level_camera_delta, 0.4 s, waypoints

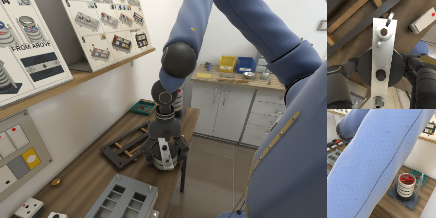R 3 451 414, 0 100 0, 99 0 17, 83, tips 0 -55 177, 15 51 178, -15 51 178. Base. Camera 1279, 0 51 86, 100 1 0

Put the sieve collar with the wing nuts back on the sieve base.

R500496500500500500483t500516499i500486499m500487499 B500500500
